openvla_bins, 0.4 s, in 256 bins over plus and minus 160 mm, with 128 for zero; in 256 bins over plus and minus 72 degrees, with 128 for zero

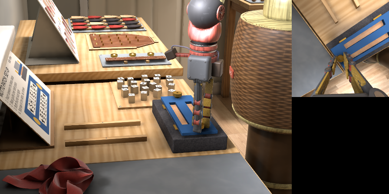R 133 62 1207, -1 93 36, 35 -34 87, 23. Camera 555, 1 -93 -36

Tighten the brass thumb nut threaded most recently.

128 128 128 127 208 159 0
